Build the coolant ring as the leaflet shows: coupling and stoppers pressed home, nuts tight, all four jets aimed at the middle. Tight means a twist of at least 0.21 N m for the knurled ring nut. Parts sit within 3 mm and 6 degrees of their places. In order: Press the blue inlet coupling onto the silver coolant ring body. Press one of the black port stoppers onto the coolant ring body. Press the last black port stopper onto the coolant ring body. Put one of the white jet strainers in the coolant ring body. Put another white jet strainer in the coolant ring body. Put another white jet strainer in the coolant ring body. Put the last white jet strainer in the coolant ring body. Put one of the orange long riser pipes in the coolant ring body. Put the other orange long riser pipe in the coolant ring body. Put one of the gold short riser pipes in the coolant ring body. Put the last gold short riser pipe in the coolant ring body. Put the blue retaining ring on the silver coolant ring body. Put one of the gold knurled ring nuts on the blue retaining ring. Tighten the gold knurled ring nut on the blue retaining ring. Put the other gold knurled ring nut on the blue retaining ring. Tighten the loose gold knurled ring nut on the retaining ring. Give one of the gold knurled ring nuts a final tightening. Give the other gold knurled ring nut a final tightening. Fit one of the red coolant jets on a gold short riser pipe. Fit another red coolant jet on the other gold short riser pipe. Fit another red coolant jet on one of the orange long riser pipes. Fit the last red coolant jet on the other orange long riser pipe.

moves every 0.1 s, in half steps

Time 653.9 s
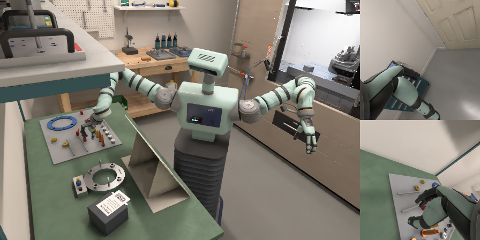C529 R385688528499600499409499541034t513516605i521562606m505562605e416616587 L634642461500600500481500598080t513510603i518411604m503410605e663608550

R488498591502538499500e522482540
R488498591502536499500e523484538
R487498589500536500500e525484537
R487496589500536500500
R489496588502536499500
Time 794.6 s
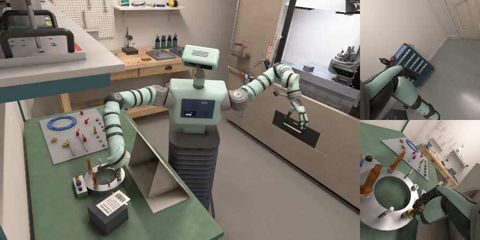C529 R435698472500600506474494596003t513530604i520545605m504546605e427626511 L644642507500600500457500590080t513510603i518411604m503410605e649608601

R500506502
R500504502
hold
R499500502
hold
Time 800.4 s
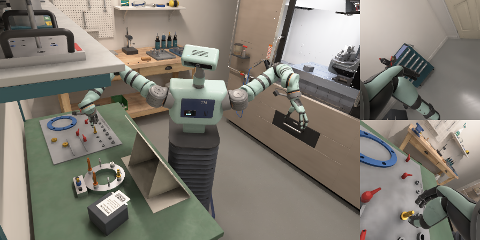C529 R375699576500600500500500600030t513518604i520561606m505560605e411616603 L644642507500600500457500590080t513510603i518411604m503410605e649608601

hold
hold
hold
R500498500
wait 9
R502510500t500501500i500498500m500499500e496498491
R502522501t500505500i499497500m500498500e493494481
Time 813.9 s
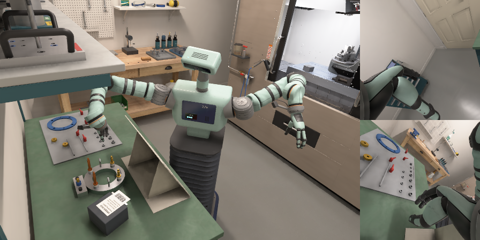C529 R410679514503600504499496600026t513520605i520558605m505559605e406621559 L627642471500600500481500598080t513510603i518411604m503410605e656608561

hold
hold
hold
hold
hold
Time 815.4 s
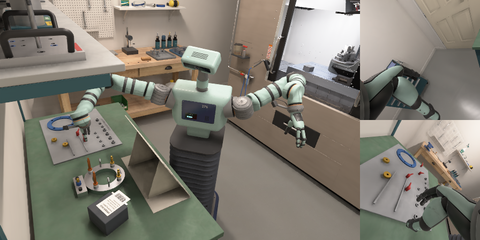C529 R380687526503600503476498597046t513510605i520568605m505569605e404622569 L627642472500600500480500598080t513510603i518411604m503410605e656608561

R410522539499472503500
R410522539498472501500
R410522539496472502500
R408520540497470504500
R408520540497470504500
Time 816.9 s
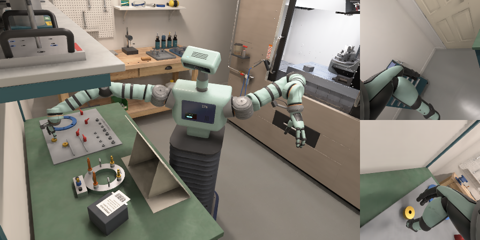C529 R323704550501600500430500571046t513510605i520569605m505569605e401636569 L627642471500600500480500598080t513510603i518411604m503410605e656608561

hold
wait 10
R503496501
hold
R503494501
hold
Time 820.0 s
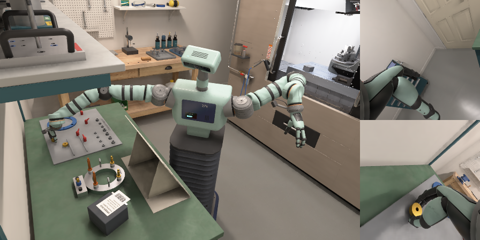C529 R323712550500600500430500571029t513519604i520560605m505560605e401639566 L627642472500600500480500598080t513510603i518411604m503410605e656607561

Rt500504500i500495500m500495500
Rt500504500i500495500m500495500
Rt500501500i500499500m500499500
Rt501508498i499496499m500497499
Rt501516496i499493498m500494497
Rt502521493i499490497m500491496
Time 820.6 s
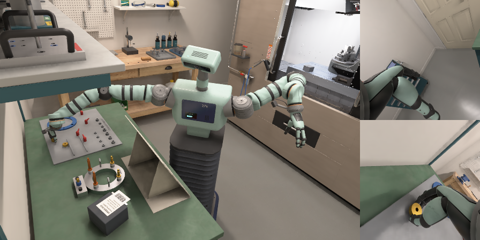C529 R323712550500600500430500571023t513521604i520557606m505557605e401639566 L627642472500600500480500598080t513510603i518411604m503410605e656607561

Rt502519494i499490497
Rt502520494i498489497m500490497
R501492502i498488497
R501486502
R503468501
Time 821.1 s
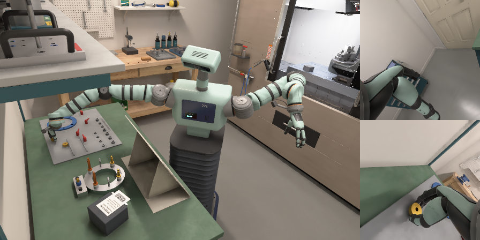C529 R323710550500600500430500571023t513522604i520557606m506556605e401639566 L627642472500600500480500598080t513510603i518411604m503410605e656607561

R503452501
R504446503
R502450504
R501468502
hold
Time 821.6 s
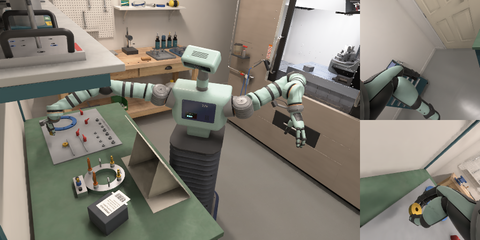C529 R323700550500600500430500571023t513522604i520557606m506556605e402633570 L627642472500600500480500598080t513510603i518411604m503410605e656607561

hold
R503496501
hold
hold
Re498508505
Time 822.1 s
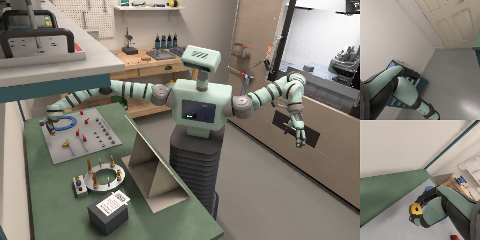C529 R323700550500600500430500571023t513522604i520557606m506556605e402633570 L627642472500600500480500598080t513510603i518411604m503410605e656607561

Re497514511
Re496518514
R501496502
Re498516513
Re498514513
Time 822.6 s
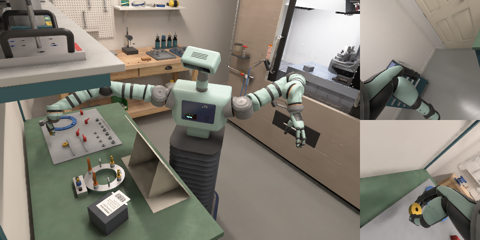C529 R323700550500600500430500571023t513522604i520557606m506556605e401635572 L627642472500600500480500598080t513510603i518411604m503410605e656608561

Re498516513
Re494534523
Re496536522
Re500524513
Re501522511
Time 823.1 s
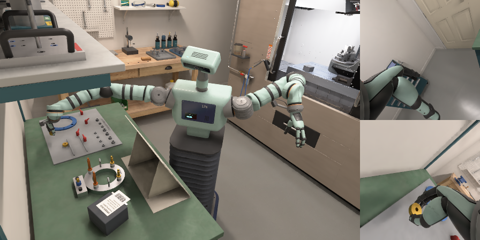C529 R323700551500600500430500571023t513522604i520557606m506556605e401640575 L627642472500600500480500598080t513510603i518411604m503410605e656608561

Re499524512
Re498524513
Re498524513
Re499590523 Le500498500
hold
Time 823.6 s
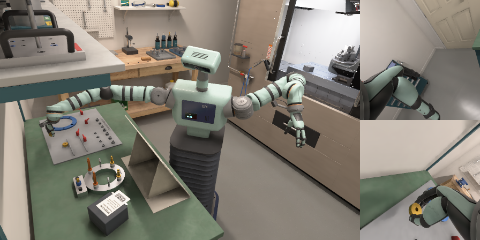C529 R324699546500600501427500569023t513521604i520557606m506556605e401643575 L627642472500600500480500598080t513510603i518411604m503410605e656608561

hold
hold
hold
hold
R506498524
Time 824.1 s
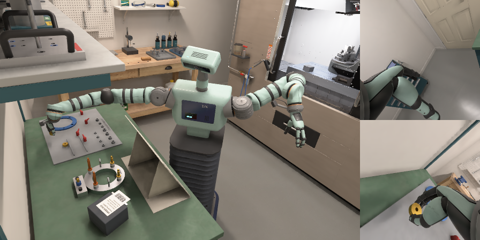C529 R323700551500600500430500571023t513521604i520557606m506556605e401651578 L627642472500600500480500598080t513510603i518411604m503410605e656608561

R509500545501498502500
R509498545500486500500e507464560
R508496536500472500500e507454555 Le500496500
R507496526500466500500e510460549
R506498520500464500500e508470541
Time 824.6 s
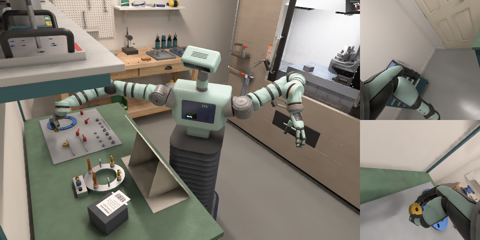C529 R325701561499600500416499555023t513521604i520557606m506556605e402642592 L627642472500600500480500598080t513510603i518411604m503410605e655607561

R506498515499462498500
R505498518499462498500
R505498522500464500500
R505498522498464501500
R504496520498462501500
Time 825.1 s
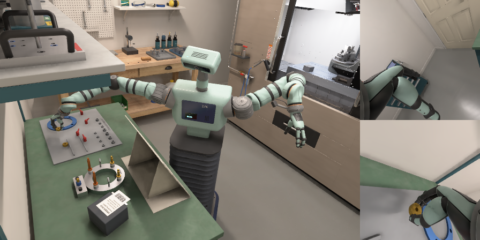C529 R326701565500600500402500521023t513521604i520557606m506556605e405640605 L627642472500600500480500598080t513510603i518411604m503410605e655608561

R504496520500462500500
R504498520500462500500
R506500520500462500500
R506500520500464500500
R504500520500466500500
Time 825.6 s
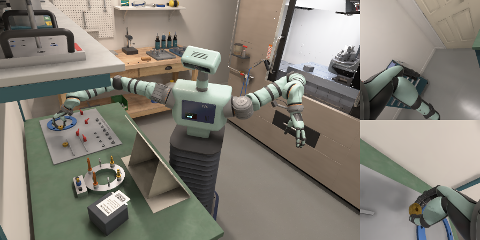C529 R326702570500600500401500485023t513521604i520557606m506556605e409644615 L627642472500600500480500598080t513510603i518411604m503410605e655608561

R505502527498474501500
R506506533498482501500
R506514528
R506518520
R505510509
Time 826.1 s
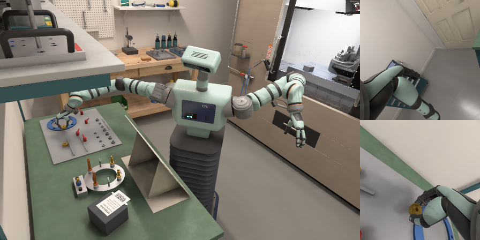C529 R327706577499600499403499474023t513521604i520557606m506556605e412648620 L627642472500600500480500598080t513510603i518411604m503410605e655608561

hold
hold
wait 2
Rt503520494i499489497m499490496
hold
hold
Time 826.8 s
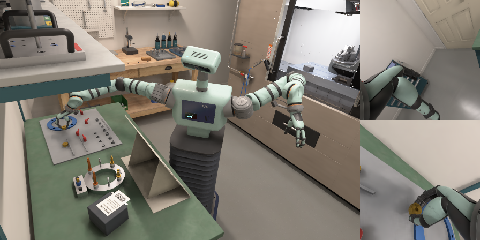C529 R328706577500600499403499475022t514521604i521557606m505556605e412648621 L627642472500600500480500598080t513510603i518411604m503410605e655608561

hold
hold
hold
R499510503e499518498
R500524504
R500524504
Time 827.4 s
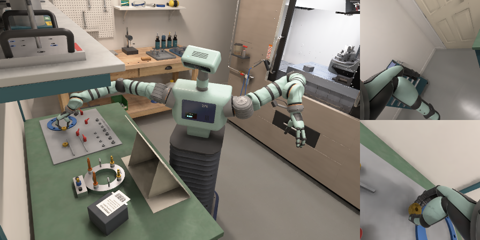C529 R327709577500600499403499475022t514521604i521557606m505555605e412651620 L627642472500600500480500598080t513510603i518411604m503410605e656607561

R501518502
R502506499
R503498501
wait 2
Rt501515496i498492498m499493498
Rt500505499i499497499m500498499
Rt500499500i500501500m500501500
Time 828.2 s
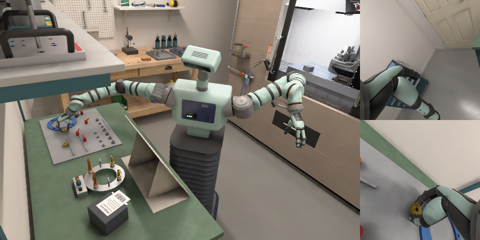C529 R327712578500600499403499475025t514520605i520558606m505557605e412653620 L627642472500600500480500598080t513510603i518411604m503410605e656607561

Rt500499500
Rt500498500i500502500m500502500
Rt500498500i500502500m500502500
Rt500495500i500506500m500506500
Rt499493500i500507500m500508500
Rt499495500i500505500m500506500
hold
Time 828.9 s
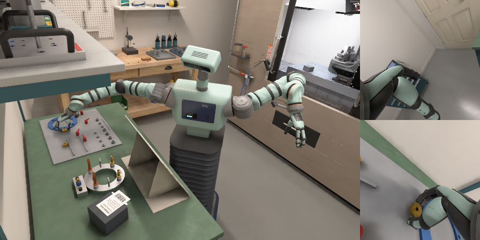C529 R327712578500600499403499475039t513514605i521565606m505565605e412653620 L627642472500600500480500598080t513510603i518411604m503410605e656607561

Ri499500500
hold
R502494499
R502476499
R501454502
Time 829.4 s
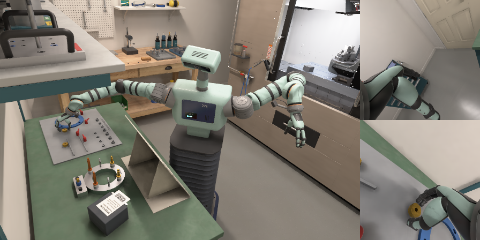C529 R327710577500600499403499475040t513513605i520566606m505565605e412651620 L627642472500600500480500598080t513510603i518411604m503410605e656607561

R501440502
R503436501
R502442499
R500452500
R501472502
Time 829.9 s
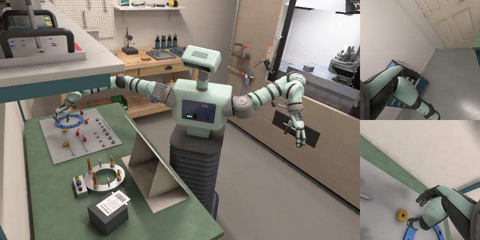C529 R327695578500600499403499475040t513513605i520565606m505565605e413643622 L627642472500600500480500598080t513510603i518411604m503410605e656607561

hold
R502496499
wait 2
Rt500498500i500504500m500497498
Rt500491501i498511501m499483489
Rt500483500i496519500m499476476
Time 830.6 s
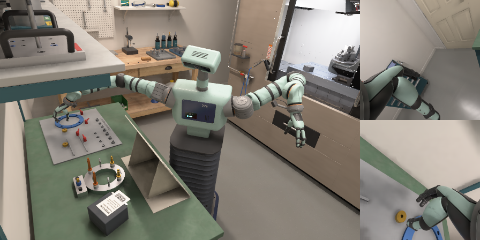C529 R327695577500600499403499475042t513511605i519570606m505560602e413643622 L627642472500600500480500598080t513510603i518411604m503410605e656607561

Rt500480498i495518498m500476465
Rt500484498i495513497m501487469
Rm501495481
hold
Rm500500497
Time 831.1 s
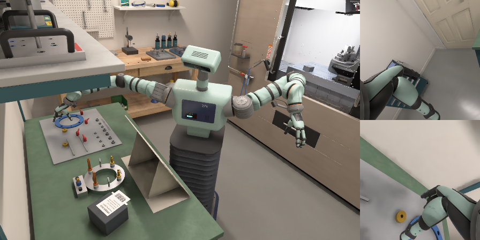C529 R327695577500600499403499475061t513489603i513589604m505537564e413643622 L627642472500600500480500598080t513510603i518411604m503410605e656607561

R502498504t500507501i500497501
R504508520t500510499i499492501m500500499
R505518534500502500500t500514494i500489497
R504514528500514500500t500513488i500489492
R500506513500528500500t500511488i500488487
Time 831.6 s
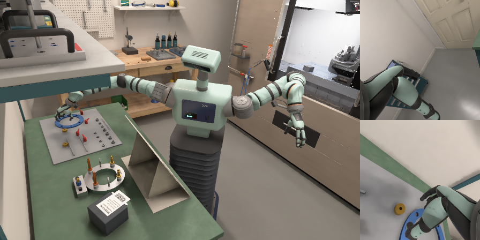C529 R328698583500600499402500482037t513506597i513575600m505537563e414644624 L627642472500600500480500598080t513510603i518411604m503410605e656607561

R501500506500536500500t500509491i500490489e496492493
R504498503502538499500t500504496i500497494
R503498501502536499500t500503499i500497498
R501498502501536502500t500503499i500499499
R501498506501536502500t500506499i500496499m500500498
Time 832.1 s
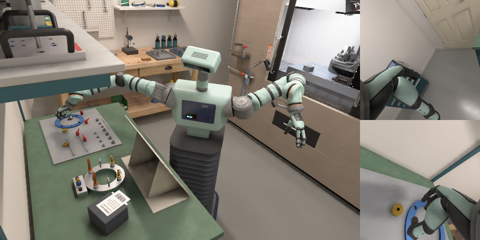C529 R328699584499600500402500517026t513514590i513567591m505537563e413641621 L627642472500600500480500598080t513510603i518411604m503410605e655608561

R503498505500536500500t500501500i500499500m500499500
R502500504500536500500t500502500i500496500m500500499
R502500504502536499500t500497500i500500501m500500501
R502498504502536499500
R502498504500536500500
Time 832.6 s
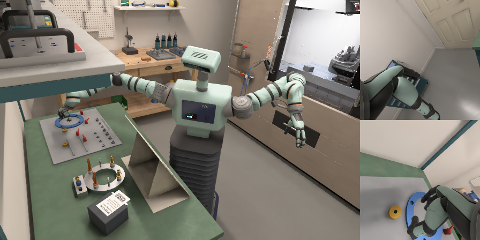C529 R328700585500600500413500550025t513514590i513565592m505537562e409637614 L627642472500600500480500598080t513510603i518411604m503410605e655608561

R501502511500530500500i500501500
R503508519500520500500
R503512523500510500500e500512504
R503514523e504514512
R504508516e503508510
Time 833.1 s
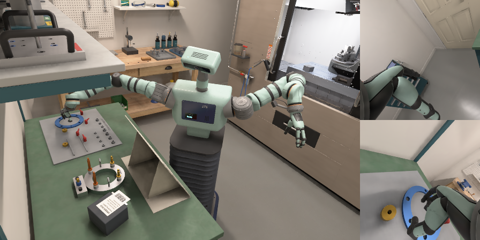C529 R328703590500600500421500561026t513513590i513566592m505537562e409639613 L627642472500600500480500598080t513510603i518411604m503410605e655608561

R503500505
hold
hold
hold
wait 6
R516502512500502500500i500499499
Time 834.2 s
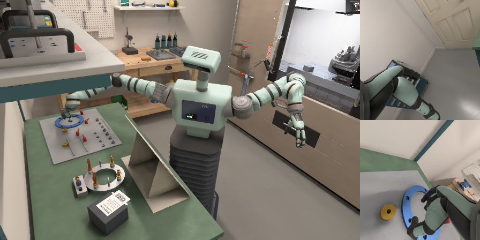C529 R329704590500600500421500561026t513513590i513566592m505537562e409639613 L627642472500600500480500598080t513510603i518411604m503410605e655608561

R530510522t500502500i501496499m500500499
R541518530500502500500t500500501i500499500m500499500
R544526531500502500500t500503500i500496500m500500499
R529534521500502500500t500500501i500501500m500500501
R514538509t500500499i500501500
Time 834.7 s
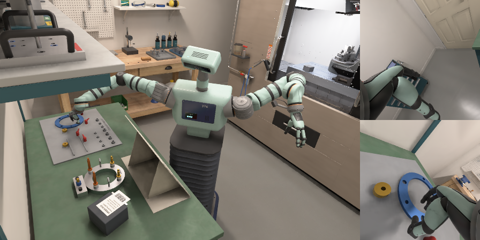C529 R337711596500600500422500563023t513515591i514563591m505536562e413640622 L628642472500600500480500598080t513510603i518411604m503410605e655608561

R504534503t500499500
R500522500
R502510499
hold
hold
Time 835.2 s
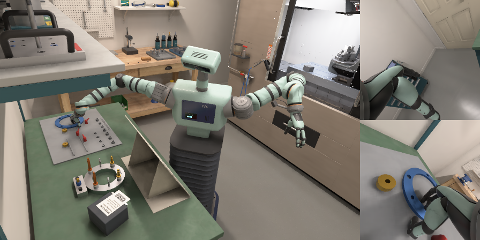C529 R338716596500600500422500563024t513514591i514564591m505536563e413643621 L627642472500600500480500598080t513510603i518411604m503410605e655608561

hold
Rt500502500i500497500
Rt501505500i501495500
hold
Ri501495500
Ri500495500
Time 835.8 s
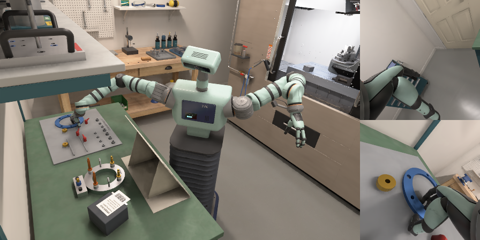C529 R338716596500600500422500563017t514518591i514559591m505536563e413643621 L627642472500600500480500598080t513510603i518411604m503410605e655608561

Rt500501500
Rt500502500i500501500
Rt500503500
Rt501504500i500501500
Rt501504500
Rt500502499i500497499m500500499
Rt500508496i501491496m500500498
Rt501514493i503485493m500500497
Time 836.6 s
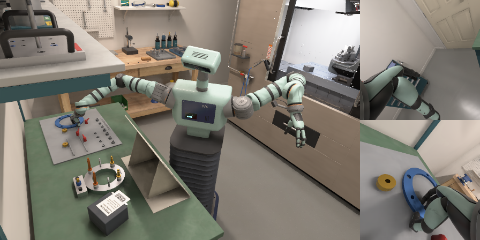C529 R338716596500600500422500563012t514523590i514557591m505537562e413643621 L627642472500600500480500598080t513510603i518411604m503410605e655608561

R500490500t502516493i503484493m500500497
R500482500t502517493m500500497
R501476502t501517492m500500497
R503474501i503484491
R504474491t501513494i502487493m500500497
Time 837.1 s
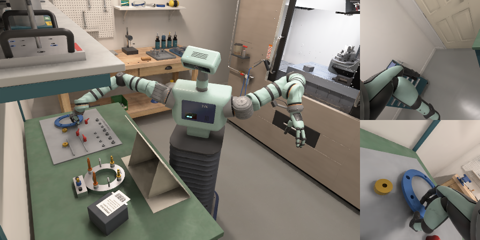C529 R338712596500600500422500563011t515524590i515558592m505537557e413641622 L627642472500600500480500598080t513510603i518411604m503410605e655608561

R503476480t501509496i502489494
R504484473t501511496i501487494m500500497
R504490470t502513495i502486493e492498486
R504494470t501515493i502485491m500500498e492502486
R504496473t502517492i503483491m500501498
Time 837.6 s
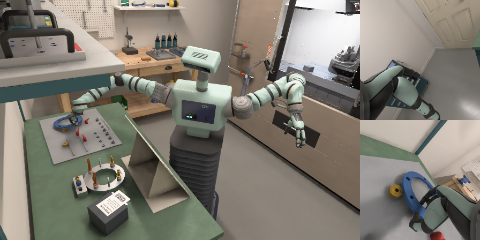C529 R338710589500600500422500563012t515523591i514557592m505537554e411639618 L627642472500600500480500598080t513510603i518411604m503410605e655608561

R503496476
R504494478t501518491
R505500484i504482490
R503504489
R502504495500500500500
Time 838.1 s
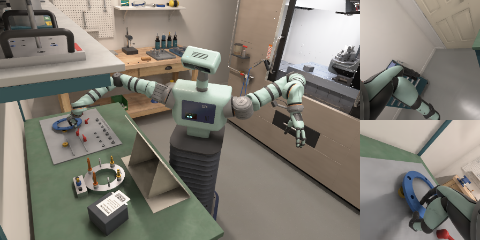C529 R338711584500600500422500563012t516523591i514557592m505538553e410639615 L627642472500600500480500598080t513510603i518411604m503410605e655608561

R502506499
hold
hold
hold
Rt500510496i502491496
R502498499t500501500i500499500
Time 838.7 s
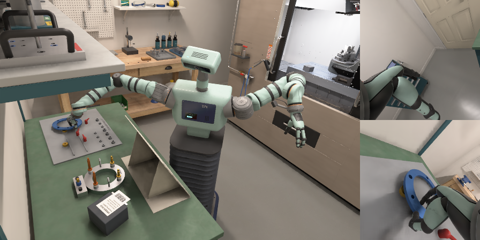C529 R338712584500600500422500563012t516523591i514557591m505538553e409640614 L627642472500600500480500598080t513510603i518411604m503410605e655608561

Rt500499500i500501500
Rt500498500i500502500
Rt500497500i500502500
Rt500496501i500503500
R501498502t499491501i499508500m500499504
Rt496491500i498512500m500500505
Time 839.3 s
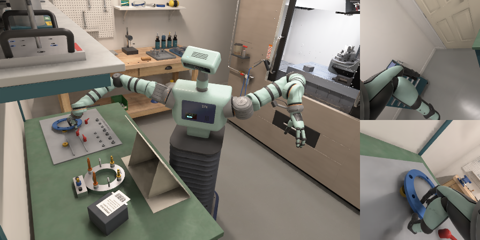C529 R338712584500600500422500563019t516518592i514562592m505537553e409640614 L627642472500600500480500598080t513510603i518411604m503410605e655608561

Rt496492499i499509499m500500505
Rt497495499i499504500m500500505
Rm500500504
Rt501499499m500499504
R503490501
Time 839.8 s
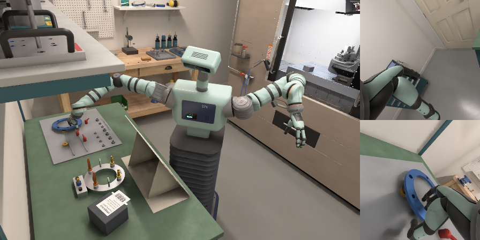C529 R338713584500600500422500563032t512509591i513570592m505537561e409640614 L627642472500600500480500598080t513510603i518411604m503410605e655608561

R503478501t501500500
R501468502
R501462502
R503464501
R503470501e505498509
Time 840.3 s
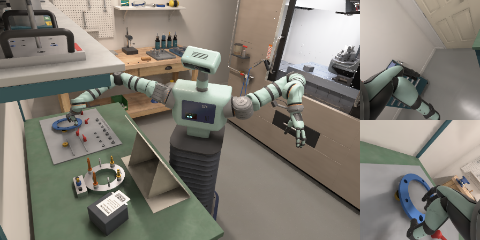C529 R339705584500600500422500563031t513510591i513570592m505536562e410636616 L627642472500600500480500598080t513510603i518411604m503410605e655608561

R501478502e500504504
Re502502504
hold
hold
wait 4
Rt500499501i500501501m500500501
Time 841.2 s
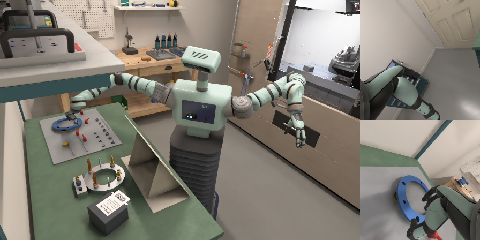C529 R338703584500600500422500563031t513509591i513570592m505536562e411637617 L627642472500600500480500598080t513510603i518411604m503410605e655608561

Rt501496506i501505507m499501510
Rt502490511i502512512m499509527
Rt499484511i505517510m499532539
Rt500485507i506513506m501551533
Rm501540517
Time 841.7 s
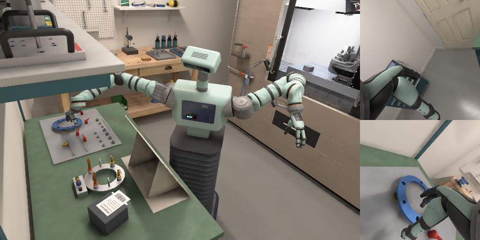C529 R338703584500600500422500563076t513492604i518589604m504572605e411637617 L627642472500600500480500598080t513510603i518411604m503410605e655608561

Rt500496500i503501501m501525503
Rt499498499i502500500m501511499
Ri501500500
hold
R501492502t500507501i500497500m500496500
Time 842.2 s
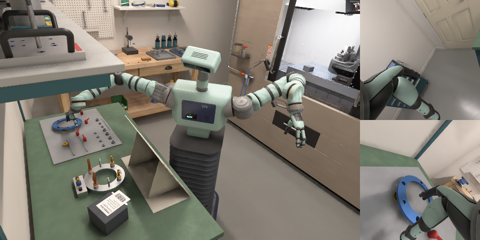C529 R338703584500600500422500563081t513490603i520587605m506589605e411637617 L627642472500600500480500598080t513510603i518411604m503410605e655608561

R500476500t500513501i500492500m500489500e503502505
R502462499t500517501i500489500m500488500e506504511
R503450501t500514500m500488500e505496509
R503446501t500507500i500491499m500489500e504494507
R503448501t500505500i500496500m500495500e503496505
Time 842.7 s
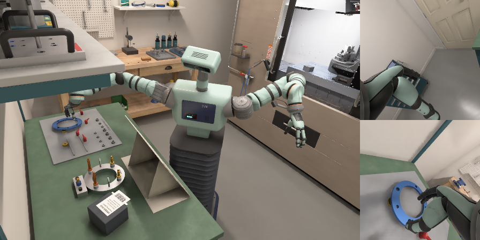C529 R339691584500600500422500563052t513508604i520573605m506572605e412637619 L627642472500600500480500598080t513510603i518411604m503410605e655608561

R501454502i500495500m500495500e501494502
R501460502t500505500i500499500m500499500e504490503
R502468499t500510500i500496500m500496500e500496500
R502480499t500502500i500499500m500499500e500502500
R501492502t500497500i500498500m500499500
